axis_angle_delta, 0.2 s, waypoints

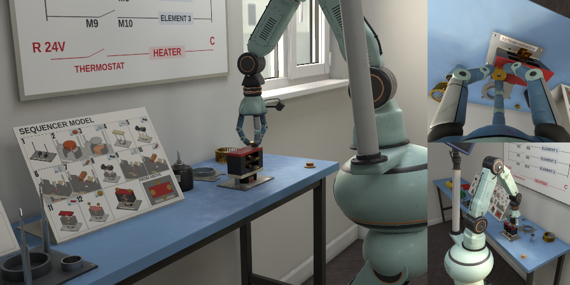R 342 61 126, -1 0 -100, 23 97 0, 21, tips 0 -17 146, 17 8 146, -17 10 146. Base. Camera -562 1434 445, 60 -77 -19, -79 -61 -4

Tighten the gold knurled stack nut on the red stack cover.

position: 0.2 -0.1 0.1; rotation: 0.00 -0.02 -1.00 29.0; gripper: 0.6; thumb: 0.0 1.1 -0.5; index: -1.8 -0.7 -0.9; middle: 1.5 -1.0 -0.8
base: 0.0 0.0 0.0
